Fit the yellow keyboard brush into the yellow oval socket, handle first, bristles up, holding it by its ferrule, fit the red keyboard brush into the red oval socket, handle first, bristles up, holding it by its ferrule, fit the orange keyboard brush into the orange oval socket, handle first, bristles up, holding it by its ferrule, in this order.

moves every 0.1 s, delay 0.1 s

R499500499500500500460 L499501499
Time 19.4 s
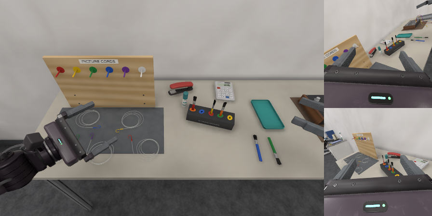C548 R601594333424507565565513575110e622589216 L462596323573507568560542432110e371544231

R497503505499501499460
R492507514497503497460
R486512524494506496500
R481517532492509494460
R478520536491510492460
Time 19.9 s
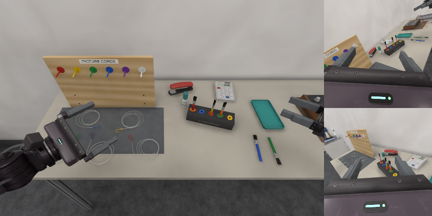C548 R597598342429515569570515570076e623590219 L462596323573507568560542432110e371544231

R477521536490511492460
R476522534489511492467
R476522531489511492500
R476522528490511491500e501499531
R476522525489512491500
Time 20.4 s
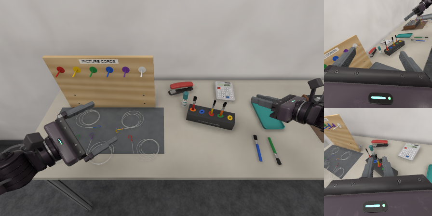C548 R582612362450542576586514550021e625589235 L462596323573507568560542432110e372544231

R476522521489512492500
R477522517490511492500
R477522514489511492500
R476522511489511492500
R477521507490510492500
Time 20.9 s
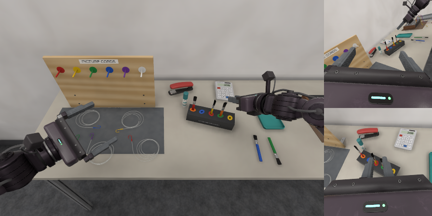C548 R571623372472561574595509529021e620594250 L462596323573507568560542432110e372544231

R479519504490509492500
R483515502492508493500
R488511500495506495500
R493507499497503497500
hold
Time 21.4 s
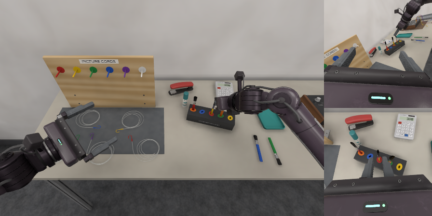C548 R562631374490574567599500515021e610599264 L462596322573507568560542432110e372544230

hold
hold
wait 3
R501501498
hold
hold
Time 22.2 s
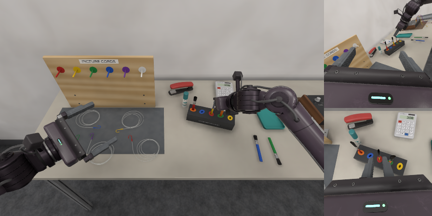C548 R561631373491574566599500514021e609600265 L462596322573507568560542432110e372544231

R500502499
R500508503
R500515508
R499522513
R499527515500500501500
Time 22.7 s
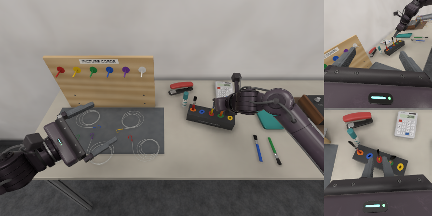C548 R561635375491574566599499514021e608600265 L462596322573507568560542432110e372544231

R499528515
R499526514e488507508
R498520510
R499514507
R500506503
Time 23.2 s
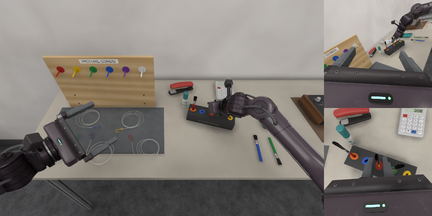C548 R560649384490574566599500514021e603603269 L462596322573507568560542432110e372544230

hold
hold
R501501499
R501501499500500500479
hold
hold
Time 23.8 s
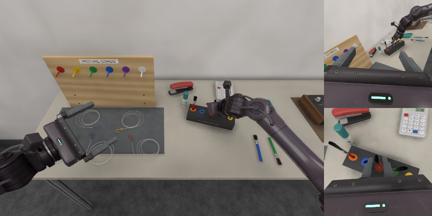C548 R560650384490574566599500514021e603603269 L462596322573507568560542432110e372544231

hold
hold
hold
hold
hold
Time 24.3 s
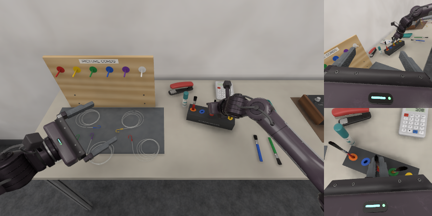C548 R560650384490574566599500514005e603603269 L462596322573507568560542432110e372544231

R500496499
R500491499
R501485499
R501481499
R500477499
